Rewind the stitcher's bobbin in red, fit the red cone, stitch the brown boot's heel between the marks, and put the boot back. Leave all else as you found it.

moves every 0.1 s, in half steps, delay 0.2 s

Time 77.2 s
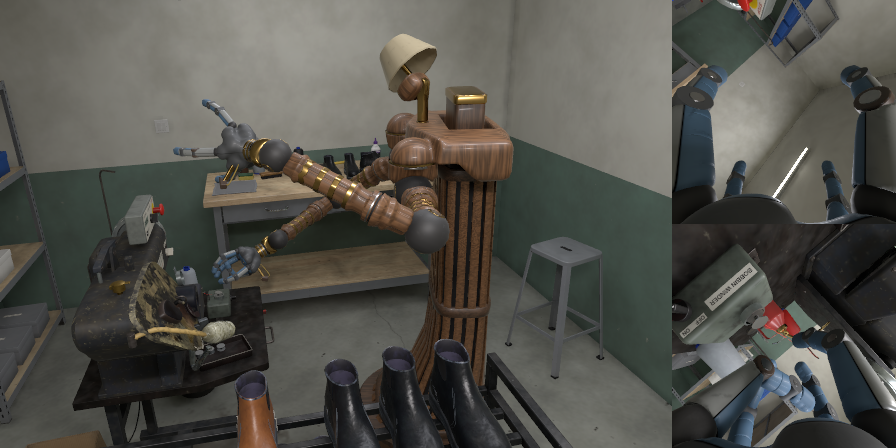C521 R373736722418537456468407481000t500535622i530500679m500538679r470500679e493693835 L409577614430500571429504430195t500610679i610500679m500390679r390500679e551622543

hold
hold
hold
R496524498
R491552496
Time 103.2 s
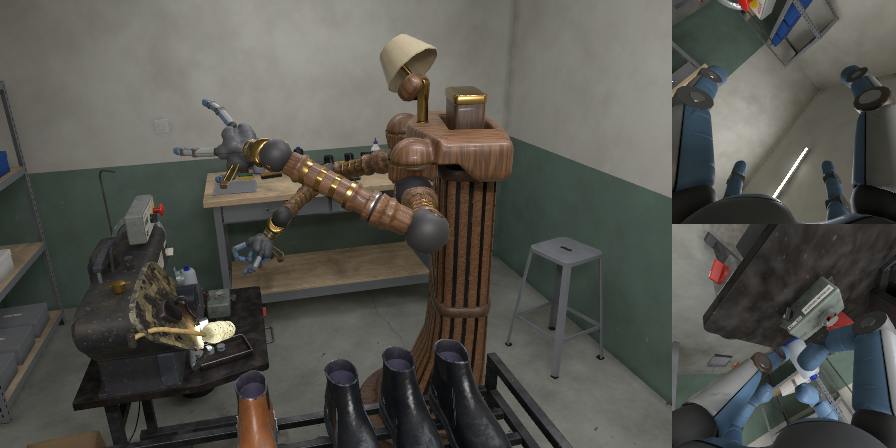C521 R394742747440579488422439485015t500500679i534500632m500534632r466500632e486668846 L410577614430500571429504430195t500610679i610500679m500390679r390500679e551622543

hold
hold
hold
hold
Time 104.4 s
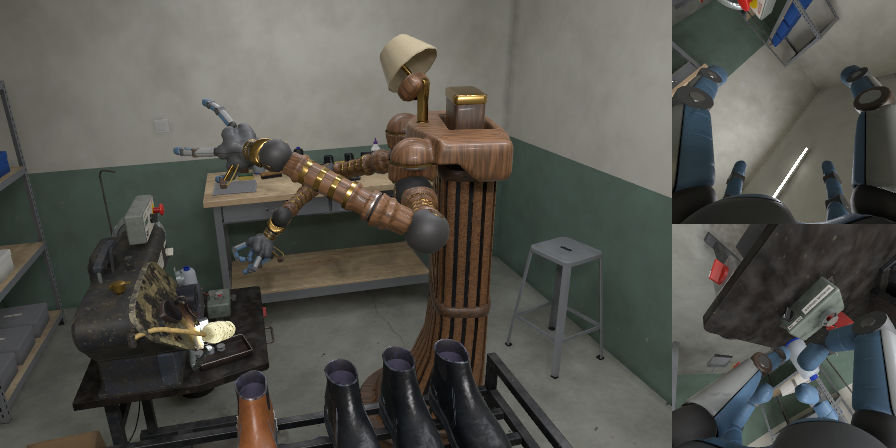C521 R394742747440579488422439485015t500500679i534500632m500534632r466500632e486668846 L409577614430500571429504430195t500610679i610500679m500390679r390500679e551622543

hold
hold
hold
hold
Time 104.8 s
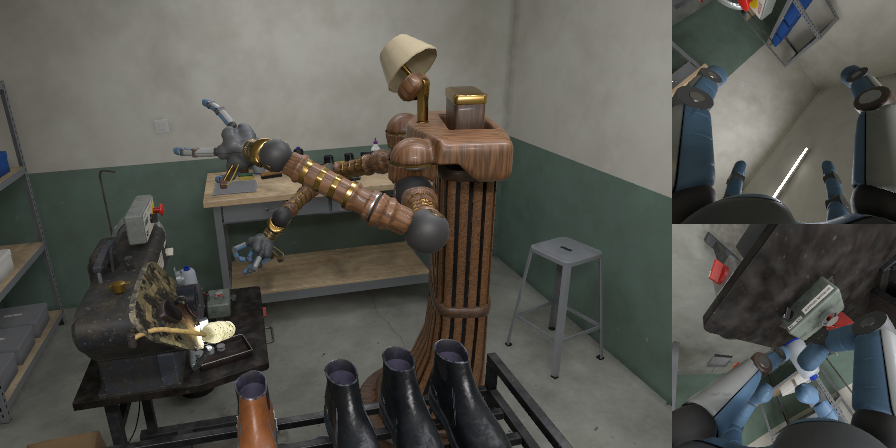C521 R394742747440579488422439485015t500500679i534500632m500534632r466500632e486668846 L409577614430500571429504430195t500610679i610500679m500390679r390500679e551622543

hold
hold
hold
hold
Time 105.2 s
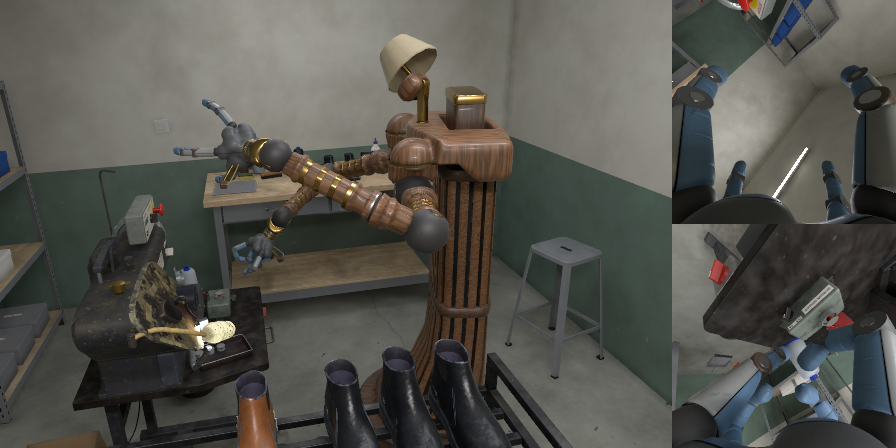C521 R394742747440579488422439485015t500500679i534500632m500534632r466500632e486668846 L409577614430500571429504430195t500610679i610500679m500390679r390500679e551622543

hold
hold
hold
hold
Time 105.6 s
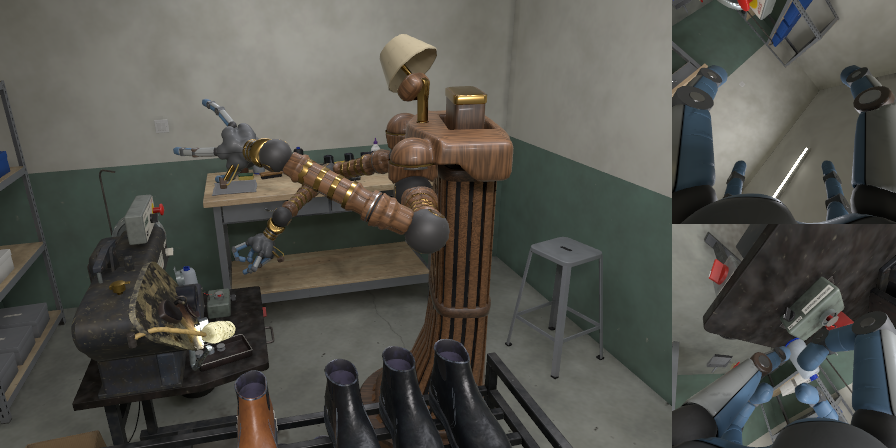C521 R394742747440579488422439485015t500500679i534500632m500534632r466500632e486668846 L409577614430500571429504430195t500610679i610500679m500390679r390500679e551622543

hold
hold
hold
hold
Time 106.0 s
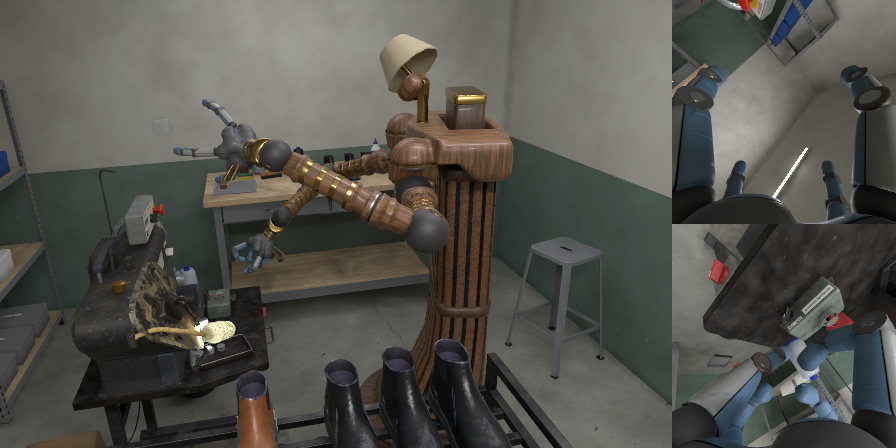C521 R394742747440579488422439485015t500500679i534500632m500534632r466500632e486668846 L409577614430500571429504430195t500610679i610500679m500390679r390500679e551622543

hold
hold
hold
hold
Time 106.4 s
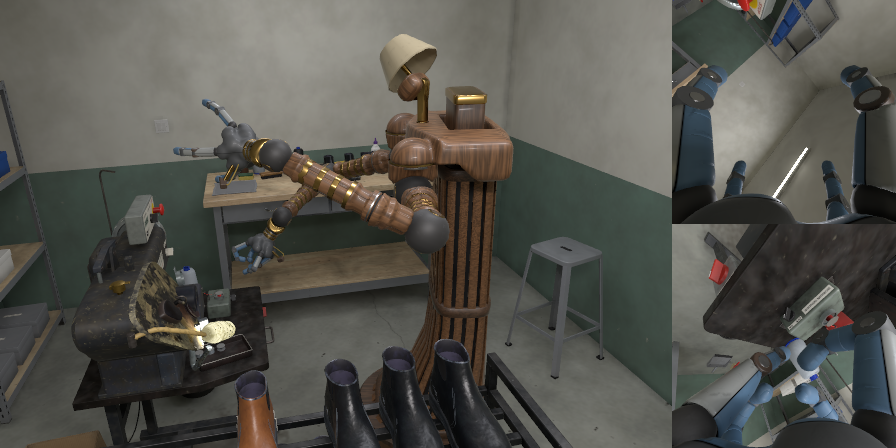C521 R394742747440579488422439485015t500500679i534500632m500534632r466500632e486668846 L409577614430500571429504430195t500610679i610500679m500390679r390500679e551622543

hold
hold
hold
hold
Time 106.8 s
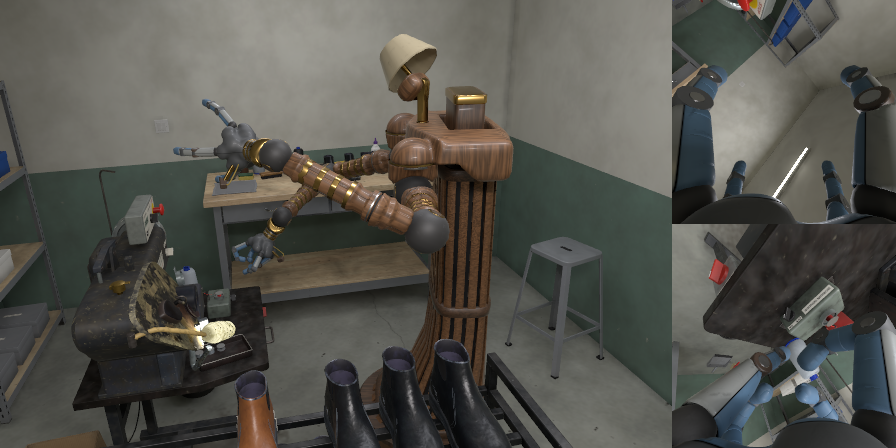C521 R394742747440579488422439485015t500500679i534500632m500534632r466500632e486668846 L409577614430500571429504430195t500610679i610500679m500390679r390500679e551622543

hold
hold
hold
hold
